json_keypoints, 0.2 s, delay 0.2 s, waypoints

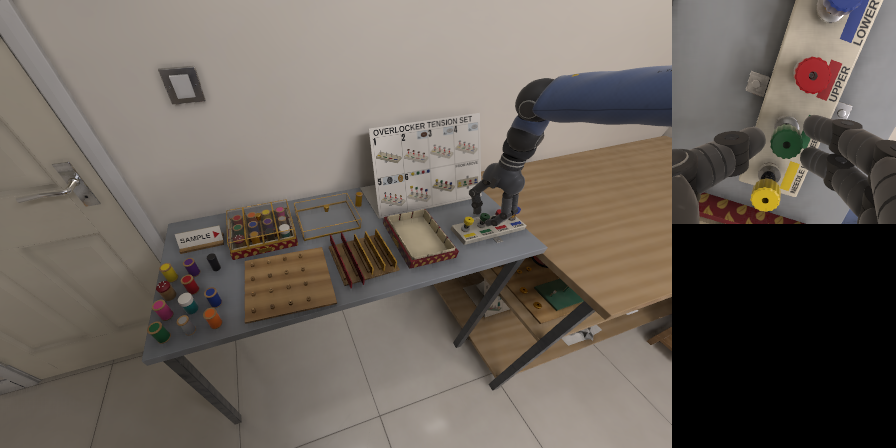R 831 -424 71, 1 0 -100, -80 -60 -1, 31, tips 0 -28 177, 15 26 178, -15 26 178. Base. Head 4 43. Camera 140 -1 655, 72 6 -69, 7 -100 -1
{"arm": {"points": [830.2, -424.3, 191.3, 851.1, -408.5, 71.5, 810.5, -438.9, 71.2], "thumb": [0.0, -27.5, 176.8], "index": [15.2, 25.6, 177.9], "middle": [-15.2, 25.7, 178.3]}, "base": [0.0, 0.0, 0.000], "head": [0.073, 0.755]}

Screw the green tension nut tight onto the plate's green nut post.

{"arm": {"points": [828.9, -424.4, 190.6, 845.8, -411.6, 70.8, 813.3, -435.4, 70.4], "thumb": [0.0, -21.5, 176.8], "index": [15.2, 20.6, 177.9], "middle": [-15.2, 19.8, 178.3]}, "base": [0.0, 0.1, -0.001], "head": [0.072, 0.754]}
